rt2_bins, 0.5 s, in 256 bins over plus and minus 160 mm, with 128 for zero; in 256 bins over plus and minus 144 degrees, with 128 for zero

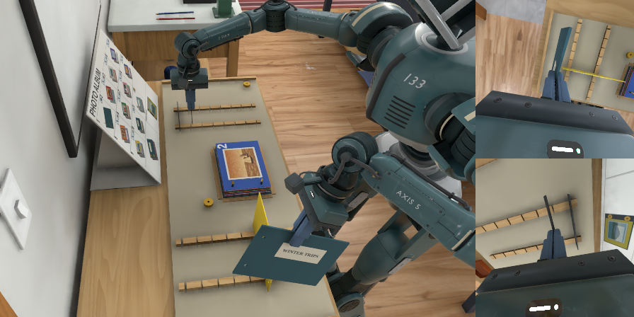R 537 -378 70, -2 3 -100, 99 -13 -3, 1. L 447 283 235, 39 9 -92, -9 -99 -14, 3. Base. Camera 698 691 884, -21 -69 -70, -97 25 5

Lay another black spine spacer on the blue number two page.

0 104 197 138 139 142 108 255 128 128 128 128 128 128 254 128 128 128
